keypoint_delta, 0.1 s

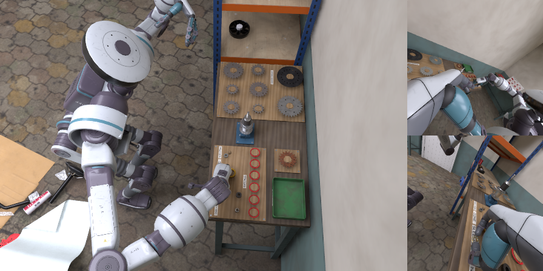R 37 1534 605, 0 100 0, 34 0 94, 7, tips 24 38 133, 27 76 135, 9 55 93. L -150 1190 1129, -52 32 -80, -86 -20 48, 119, tips 21 14 152, 30 -130 154, 6 -130 154. Base. Camera 2341, -2 88 48, 100 2 0

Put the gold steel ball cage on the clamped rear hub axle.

R500500500502499503499500495t500502500i500497499m500500497 L500500500t500500500i500500500m500500500 B500500500
